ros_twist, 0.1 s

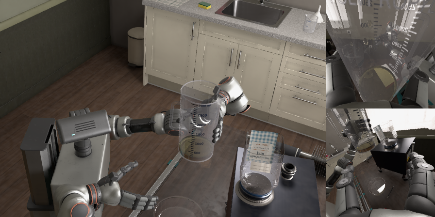R 289 -306 550, 88 44 -15, 41 -89 -21, 126, tips 0 -75 145, 23 74 147, 0 74 147, -23 74 147. L 471 -114 630, -56 -81 -17, -82 57 0, 121, tips 0 69 145, 23 -70 145, 0 -69 146, -23 -69 146. Base. Camera 305 -1199 1487, 3 81 -59, 100 -1 5

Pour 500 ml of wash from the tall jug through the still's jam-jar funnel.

finished: true
